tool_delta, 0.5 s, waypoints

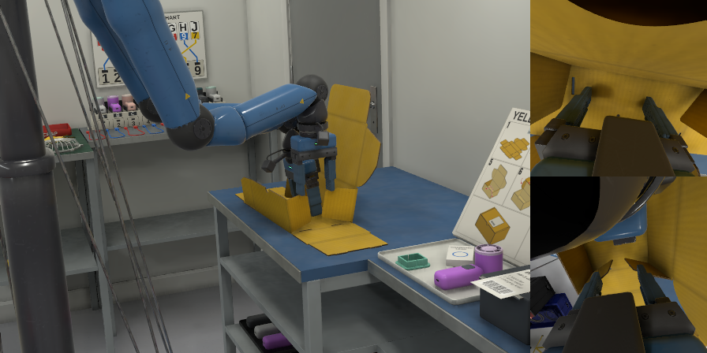R 92 441 1712, 0 100 1, 93 -1 37, 64. L 76 518 1833, 14 99 6, 36 0 -93, 94. Base. Camera 534, -1 23 97, 100 6 0

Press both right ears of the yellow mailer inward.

R497498519510500500486 L491482440493525521485 B500500500
